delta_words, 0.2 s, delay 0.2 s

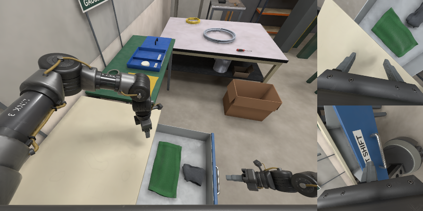R 356 742 142, -76 63 17, 59 78 -22, 0. L -69 606 349, 0 100 0, 29 0 -96, 81. Base. Head 0 50. Camera 1548, 0 77 64, 100 0 0

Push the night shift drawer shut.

R left 35 down 38 away 7 tipaway 4 ccw 3 tipleft 3 open 1 L left 1 B500500500
